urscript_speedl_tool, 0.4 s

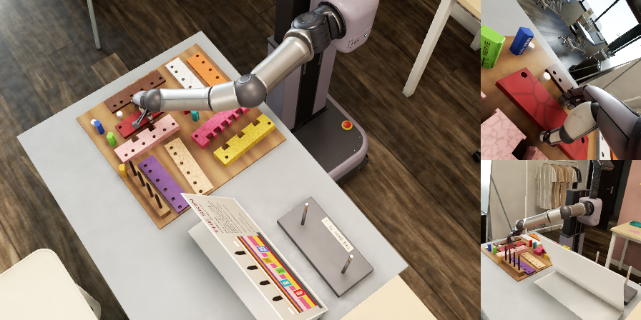R -345 1545 942, 0 100 0, -64 0 77, 63, tips 12 2 104, 18 78 105, 3 78 105, -10 78 102. Base. Camera 1576, -2 90 45, 100 2 0

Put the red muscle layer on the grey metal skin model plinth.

speedl(in_tool([-0.001, 0.000, 0.013, 0.00, -0.01, -0.02]), a=5)
rq_move(53)
set_thumb([0.000, 0.000, 0.000])
set_index([0.000, 0.000, 0.000])
set_middle([0.000, 0.000, 0.000])
set_ring([0.000, 0.000, 0.000])
set_base([0.000, 0.000, 0.000])
